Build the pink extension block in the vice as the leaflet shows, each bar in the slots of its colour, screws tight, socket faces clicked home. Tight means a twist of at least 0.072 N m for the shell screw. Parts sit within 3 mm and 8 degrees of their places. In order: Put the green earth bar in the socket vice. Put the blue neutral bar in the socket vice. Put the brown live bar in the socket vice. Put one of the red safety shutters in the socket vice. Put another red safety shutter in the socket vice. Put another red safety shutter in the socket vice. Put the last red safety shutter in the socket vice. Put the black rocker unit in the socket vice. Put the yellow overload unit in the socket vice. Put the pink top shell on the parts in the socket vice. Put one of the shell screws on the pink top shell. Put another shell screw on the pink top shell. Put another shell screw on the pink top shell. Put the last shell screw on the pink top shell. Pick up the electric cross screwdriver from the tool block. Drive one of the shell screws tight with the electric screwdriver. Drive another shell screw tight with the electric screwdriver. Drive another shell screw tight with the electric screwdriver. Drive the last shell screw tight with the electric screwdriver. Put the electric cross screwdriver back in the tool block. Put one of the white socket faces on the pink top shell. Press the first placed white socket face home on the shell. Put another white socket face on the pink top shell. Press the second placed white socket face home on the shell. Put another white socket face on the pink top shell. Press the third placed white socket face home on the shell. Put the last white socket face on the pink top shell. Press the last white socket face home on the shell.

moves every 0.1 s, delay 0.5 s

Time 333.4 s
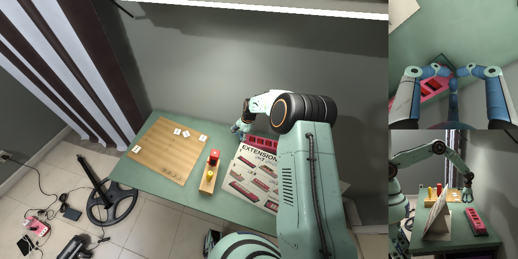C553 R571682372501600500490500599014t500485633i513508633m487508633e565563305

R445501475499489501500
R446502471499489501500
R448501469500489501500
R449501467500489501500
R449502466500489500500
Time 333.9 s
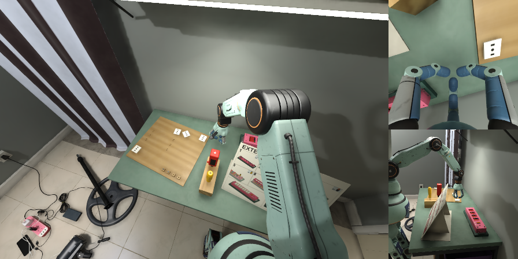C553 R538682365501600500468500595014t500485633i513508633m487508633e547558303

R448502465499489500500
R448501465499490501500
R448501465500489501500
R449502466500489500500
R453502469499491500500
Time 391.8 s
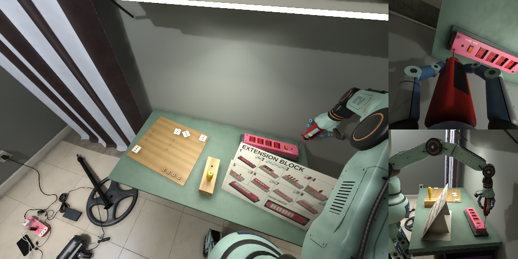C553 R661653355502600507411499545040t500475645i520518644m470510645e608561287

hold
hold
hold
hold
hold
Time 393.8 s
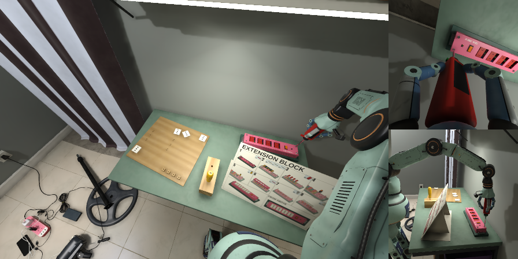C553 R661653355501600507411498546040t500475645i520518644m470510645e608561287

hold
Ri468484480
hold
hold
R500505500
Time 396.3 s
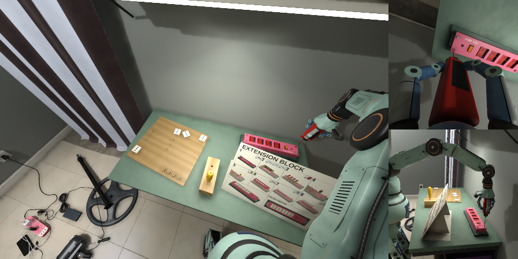C553 R660654355502600507412498547040t500475645i527514645m476516645e608561287

R500499499501499500500t501515494m525468477
R500498499500495499500
R501497500500492499500t501516493i455503479m523468478
R501496500501492500500t501516493i456503480m521470481
R501496500501492499500t501517492i458502480m521471481
R501496501501491499500t501517493i460501481m523472481
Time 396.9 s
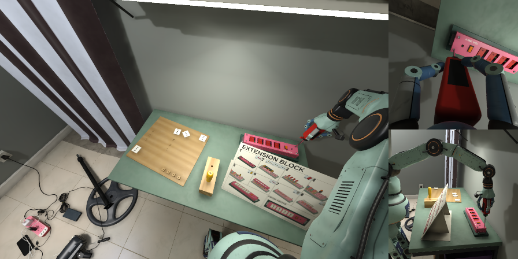C553 R660654355502600506411499546040t500475645i531509645m481520644e608562287

R501496501500491499500t501516493m525476482
R501496501500492499500t501516493i463499482m525478482
R501496502500491499500t502515493i465498483m526480483
R500495502501491499500t502515493i467497484m526482484
R500495501501491499500t502515494
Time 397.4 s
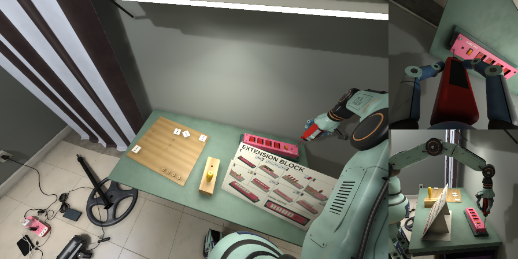C553 R660654355502600506404500530039t500475645i527513645m474512645e607561287

R500495501500491499500t502514494i470496485m528485485
R500490501500494499500t501514494i473495486m528487486
R499484500t501512494i475494487m528489486
R496479491502501500500t500515493i484482490m530496489
R493477480502501501500t500514493i485482490m529497489
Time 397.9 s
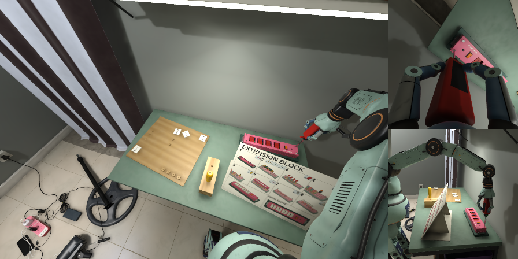C553 R660654355502600506400501509040t500475645i521517645m469506645e608561287

R491487472t500511495i487481491m528499491
R492502473500500502500i483484490m526497490
R495506483i478486489m524494490
R498507493499500501500t500513494i475488487m523491489
R499505498i474488486
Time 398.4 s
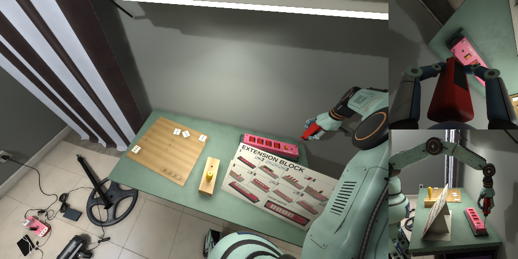C553 R660651353502600506400502500039t500477644i518521645m468503645e606558285

R500502500
hold
Rt500514493i476487487m526492488
Ri476487487m526492488
Ri475486487m527491488
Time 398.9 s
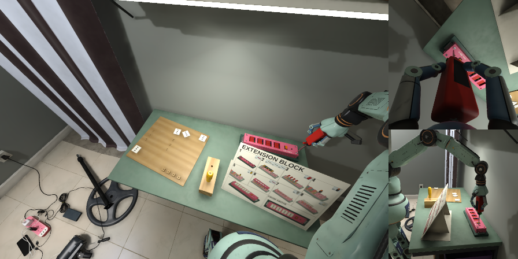C553 R657649343500600507400500500039t500476644i523517646m472507645e605548280

Rt500514493i475485486m528491487
hold
hold
R501499498i478485487
R502499497
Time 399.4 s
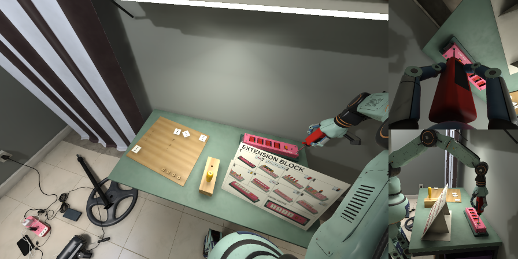C553 R657650343500600507400500500038t500477644i520520645m470505645e605549280

hold
hold
hold
hold
hold
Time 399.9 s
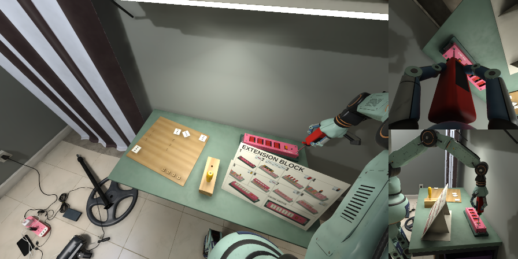C553 R657650343500600507400500500038t500477644i519520644m469503645e605549280

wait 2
R500500500
R500503499
R500505499
R500505500
R500505500
R500505500
R500505500t501514494i477485487m530493487
R500505500500501500500i477484486m531493486
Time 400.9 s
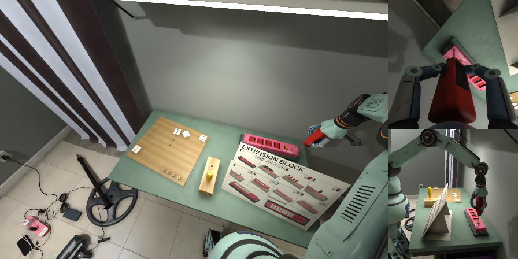C553 R657651342500600507400500500038t500477644i519520644m469503645e606549280

Rt501515494
Rt501514494
Rt501514494
hold
hold
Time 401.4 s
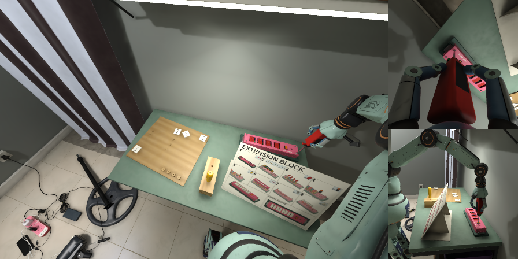C553 R658652343500600507400500500038t500477643i518521644m469503644e606550281

Rt501514494i478485487m530493487
hold
hold
R500504500500501501500
hold
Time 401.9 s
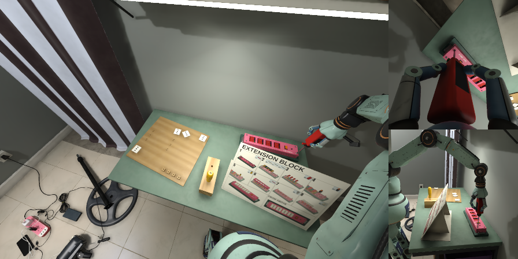C553 R658652343500600507400500501038t500477644i518521644m469503644e606550280

R500505500
hold
hold
hold
hold
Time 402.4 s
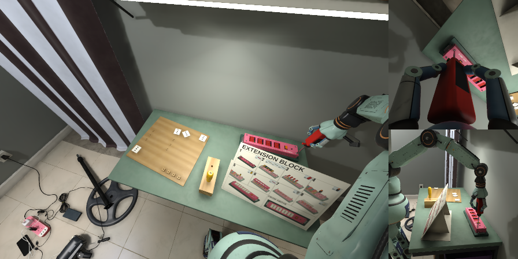C553 R658652343500600507400500502038t500477644i518521644m469503644e606550280

hold
R499505500t501513494i478485488m530494487
hold
R499505500500501500500
hold
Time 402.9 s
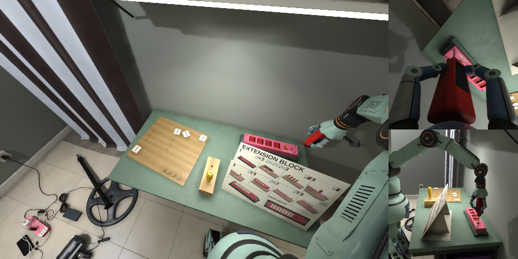C553 R658652343500600507400500502038t500477644i518521644m469503644e606550281

hold
hold
hold
hold
hold
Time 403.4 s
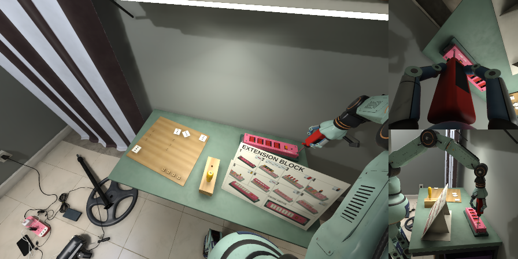C553 R658652343500600507400500503038t500477644i518521644m469503644e606550280

hold
hold
R500505500
hold
hold
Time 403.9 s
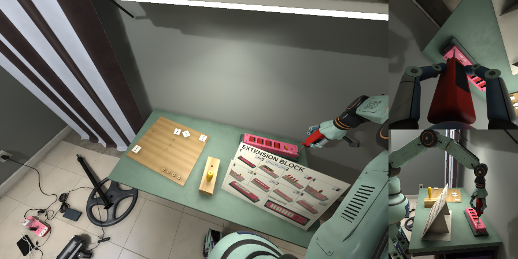C553 R658652343500600507400500503038t500477644i518521644m469503644e606550280

R500504500500501500500
hold
R499505501
Rt501513494m531494486
hold
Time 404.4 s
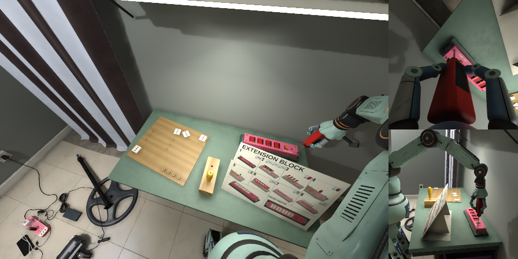C553 R658653343500600507400500503038t500477644i518521644m469503644e606550281

hold
R500505500
R500505500500501501500
hold
hold
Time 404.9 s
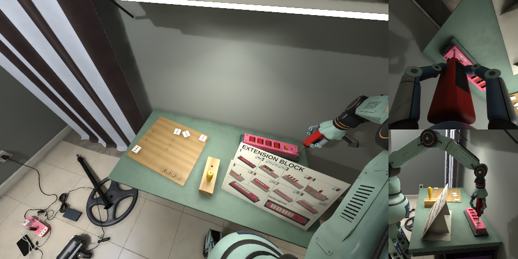C553 R658653343500600507400500503038t500477644i518521644m469503644e606550281

hold
hold
hold
hold
R500505500
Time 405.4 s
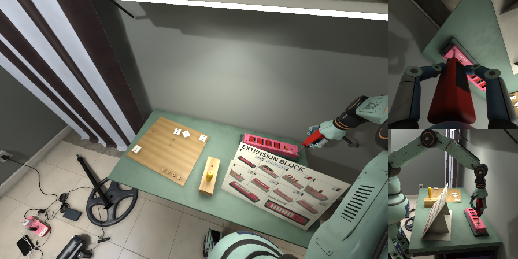C553 R658653343500600507400500504038t500477644i518521644m469503644e606550281

hold
hold
R499505500500501500500
Rt501514494i475486487m532493486
R501500500500500500500t501514494i472488485
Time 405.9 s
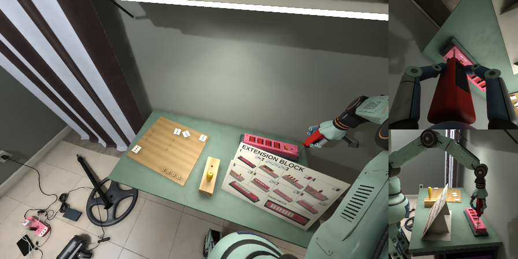C553 R658653343500600507400500504038t500477644i518521644m469503644e606550281

Rt501514494i470491485m528488485
Rt501514494i466495484m526483485
Rt501513494i462499483m523477484
Rt501513494i461500482m522475483
R501501499500501500500t502513495i462500483m522474483
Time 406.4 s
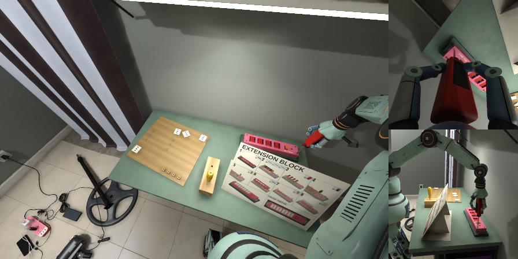C553 R658653343500600508400500504038t500477644i524516645m472509645e606550281

R501500499500497500500t502513494m522473482
R501498499500494500500t502513494m521473482
R501498499500492499500t502513494m521474483
R501497500501491499500t502513494i464499483m521477484
R500496500501491499500t502512494i466498484m522480485
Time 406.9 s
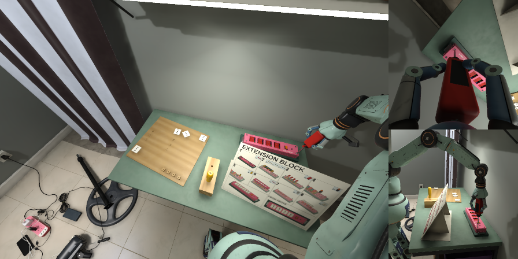C553 R658653343500600507400500501038t500478644i527513645m474513645e606550281

R500496500500491499500t502512495i468497485
R500496501500491499500t502512495m523483486
R500495501501492499500t502511495i471495485m523485487
R500495501501496500500t502510495i474495486m523487488
Rt502509496i476494488m523489489
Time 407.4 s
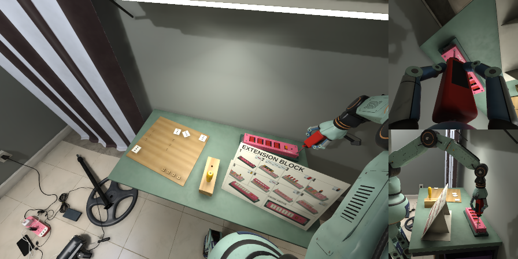C553 R658652343500600507401501484038t500478644i523517645m470505645e606550280

Rt502509496i478494489m523490490
Rt502508496m522491490
Rt502508497i479494490
Rt502507497m522491491
R499496500501500500500t502512495i474491486m527489487
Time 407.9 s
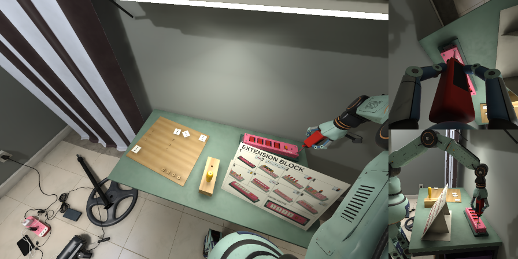C553 R658653343500600507405502469038t500478644i518520645m468501644e606550280

R499496500501496500500t502519490i467485478m536486479
R499496499501493500500t502520489i466484477m537486478
R499496499501492500500t502519489
R499495500501492499500t502517490i468484478m536488479
R499496500501492499500t502516492i470483479m536490481
R500500499500492500500t502515492i473482480m537493482
R500500499500495501500t502515493i475481481m537495483
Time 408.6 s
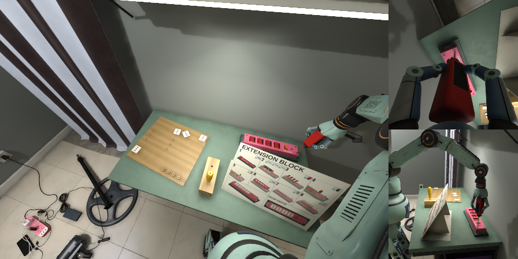C553 R658652343500600507406502466038t500478644i518521645m468501644e606550280

Rt502514493i475481482m537496483
R500499500501500500500t501514493i476481482
Rt501514493m537496484
Rt501514493i475481482m537497484
Rt501514493
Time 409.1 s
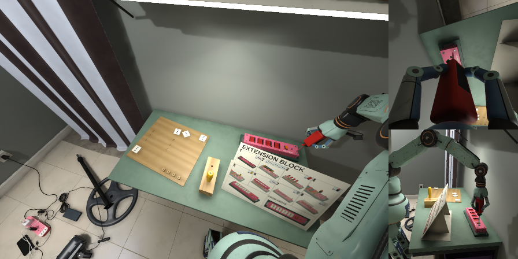C553 R658652343500600507412504452037t500480643i514523644m467497643e606550280

R500498499t501514493i475480481m537498484
R500491499t501513493
R497485500t501513494m537498484
R488481503500501500500t501513494i475480481m538499484
R475482507499502500500t501513494i475479481
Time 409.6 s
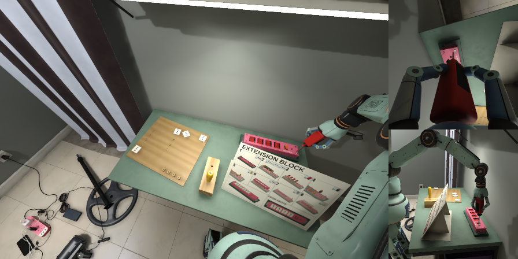C553 R658652343500600508413504451037t500480643i515522644m468498643e606550280

R459488511499504501500t501514493i474479480
R448495514499506501500
R443497515500506501500
R442497515500506501500t501514493m539500483
R442497515499507501500
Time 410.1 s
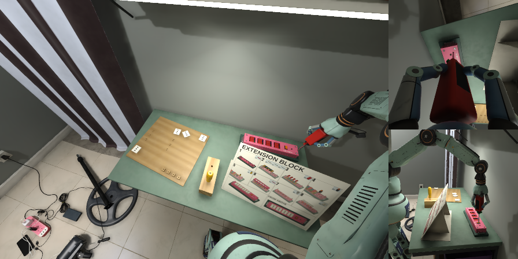C553 R656647343500600508413504451037t500479643i516521644m468499643e604546279

R441497515499507501500
R441496516499506501500t501513493i473479478m539500483
R441497514499506501500
R441497512500507501500
R441497509500507502500t501514494i472478478m540500483
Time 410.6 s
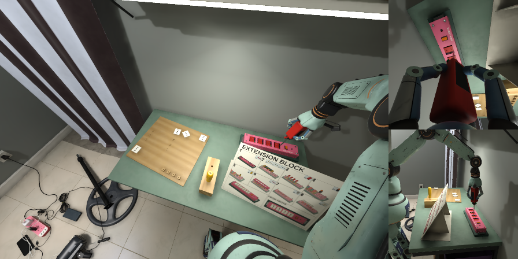C553 R629643350500600507408503460037t500479643i516521644m468499644e590538281

R439497506499507502500t501515493i470478477m541500482
R439498502499507501500t501515493i470478476m541499481
R440497497500507501500
R440497490500507501500
R445498481499507501500
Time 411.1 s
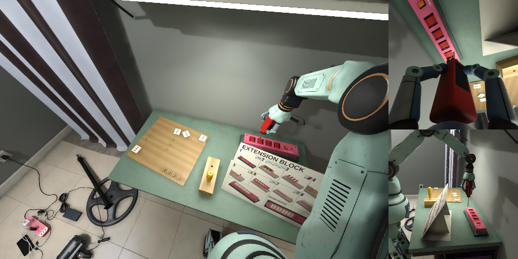C553 R597642358500600505404502472036t500479643i517520644m469500644e575534283

R448498472499508502500t501514493m541500481
R454498462499508502500
R460498454499507501500
R465499451499506501500
R470499453499506501500
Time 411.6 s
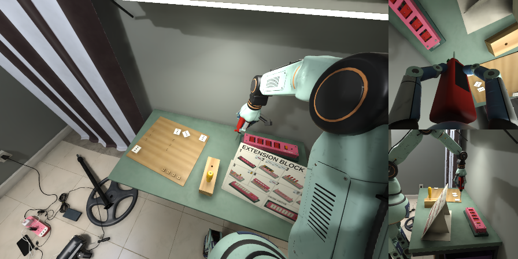C553 R564641357500600504401501486036t500479644i518520644m469501644e560531282

R474499457499505501500t501514493i469478475m542501481
R478500465499504501500
R484505475499503501500
R490510484499502501500
R496511493
